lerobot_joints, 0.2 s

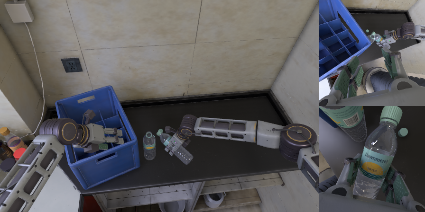R joints 81 7 -105 68 -95 57 -160, 632 106 103, 15 21 -97, 69 -72 -5, 55. L joints 27 104 -21 117 124 -60 18, 505 377 413, 35 -47 -81, -7 -87 48, 60. Torso joints 441. Camera 54 265 1088, 66 -9 -75, -12 -99 1
{"right_j1.pos": 81.2, "right_j2.pos": 6.8, "right_j3.pos": -104.7, "right_j4.pos": 67.7, "right_j5.pos": -94.8, "right_j6.pos": 57.1, "right_j7.pos": -159.7, "right_grip.pos": 49, "left_j1.pos": 27.4, "left_j2.pos": 103.5, "left_j3.pos": -21.3, "left_j4.pos": 117.2, "left_j5.pos": 124.4, "left_j6.pos": -60.1, "left_j7.pos": 17.7, "left_grip.pos": 53, "t1.pos": 440.9}

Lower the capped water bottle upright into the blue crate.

{"right_j1.pos": 81.0, "right_j2.pos": 10.4, "right_j3.pos": -104.3, "right_j4.pos": 71.9, "right_j5.pos": -97.1, "right_j6.pos": 51.9, "right_j7.pos": -159.3, "right_grip.pos": 46, "left_j1.pos": 24.0, "left_j2.pos": 98.5, "left_j3.pos": -17.5, "left_j4.pos": 117.7, "left_j5.pos": 120.0, "left_j6.pos": -60.0, "left_j7.pos": 19.0, "left_grip.pos": 53, "t1.pos": 441.1}
